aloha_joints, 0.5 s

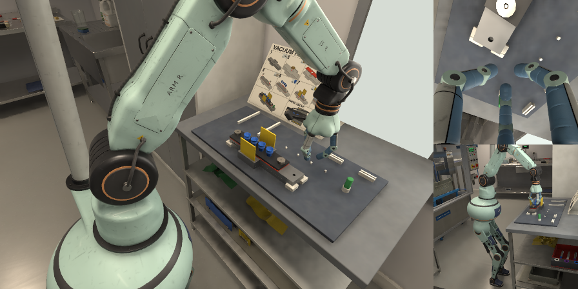R joints 15 26 98 3 50 -17, 476 -130 119, -2 1 -100, 100 0 -2, 26, tips 0 -21 147, 18 11 147, -18 11 147. Torso joints 282. Base. Camera -92 -391 597, 48 62 -62, 78 -62 -2
[0.267, 0.456, 1.708, 0.054, 0.878, -0.303, 0.19, 0.000, -0.021, 0.147, 0.018, 0.011, 0.147, -0.018, 0.011, 0.147, 0.282, 0.000, 0.000, 0.000]

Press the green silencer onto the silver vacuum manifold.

[0.408, 0.657, 1.387, 0.061, 0.982, -0.438, 0.19, 0.000, -0.021, 0.147, 0.019, 0.011, 0.147, -0.018, 0.011, 0.147, 0.282, 0.000, 0.000, 0.000]
